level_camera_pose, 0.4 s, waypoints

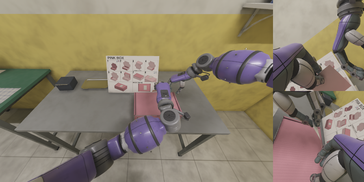R 235 412 409, 3 100 -9, -91 7 41, 26, tips 15 27 125, 21 68 125, 4 68 125, -13 68 122. L 135 365 381, -2 64 76, 1 76 -64, 0, tips 15 -41 124, 21 -53 125, 4 -51 125, -13 -51 120. Base. Head 0 45. Camera 581, 0 71 71, 100 0 0
R559603352503600491409507541026t500500500i500500500m500500500r500500500 L534591345498564576501576436000t500500500i500500500m500500500r500500500 B500500500 E500500

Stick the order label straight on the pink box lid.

R558603352503600491409507541026m500499500 L533591345498564576501576436000t501490497i500507497m500505497r501501500 B500478500
